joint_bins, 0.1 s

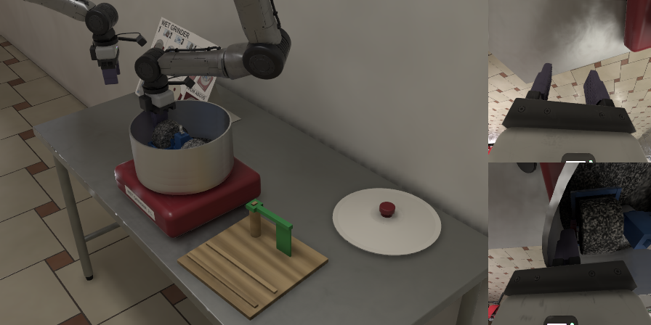R joints 19 13 -97 97 17 -83 -62, 134 32 192, 0 0 -100, -39 -92 0, 0. L joints 28 56 -91 122 30 -68 18, 223 243 263, 0 0 -100, -86 -50 1, 56. Torso joints 652. Base. Camera -1054 -811 987, 75 37 -55, 42 -91 -4

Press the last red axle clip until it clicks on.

128 128 128 129 128 128 128 1 128 128 128 128 128 128 128 151 128 128 128 128
